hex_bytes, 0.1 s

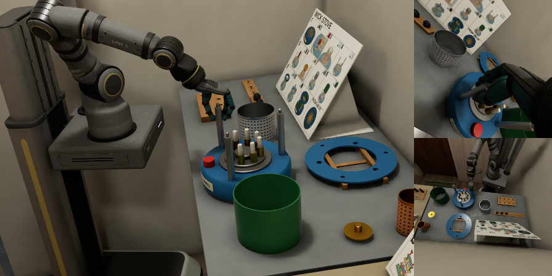R -29 582 1233, 0 100 1, 100 0 5, 15, tips 13 23 104, 21 49 106, 5 52 105. Base. Camera 734, -5 46 89, 99 10 0

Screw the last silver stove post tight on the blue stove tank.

8057FD8017FC7FCA10FFF8008357E77F57EC7F78007E67F4800800800
